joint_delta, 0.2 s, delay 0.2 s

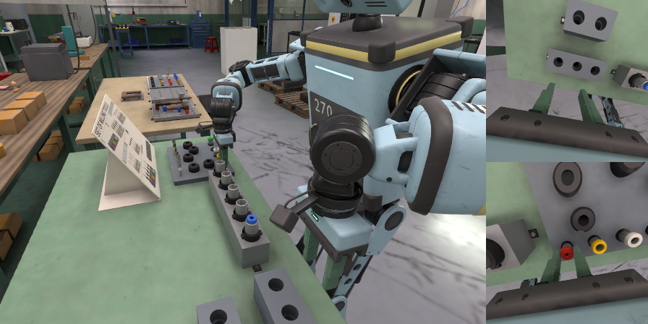R joints 76 60 -85 122 -110 82 -117, 356 -267 898, 0 0 -100, 0 -100 0, 25. L joints 131 76 -119 117 -84 87 -142, 378 401 1058, 0 0 -100, -1 -100 0, 46. Torso joints 499. Base. Camera 592 655 1413, -28 -83 -48, -95 32 1

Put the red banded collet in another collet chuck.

R547481522524550553532475 L500500500499500500499500 B500500500
